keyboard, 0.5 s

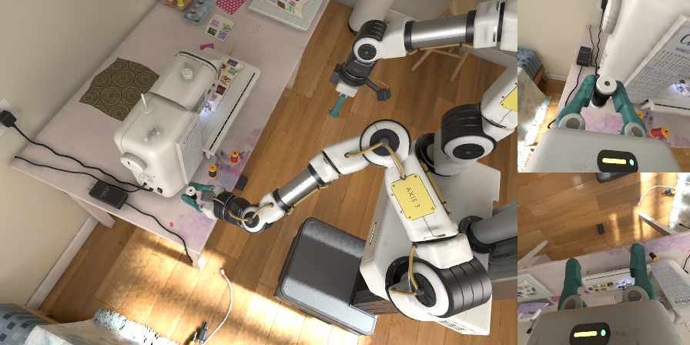R 285 634 521, 0 100 0, -39 0 -92, 72. L -84 761 296, -85 34 41, 44 0 90, 20. Camera 950, 11 90 43, 99 -12 0

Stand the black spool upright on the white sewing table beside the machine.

L> f112 q1 x1
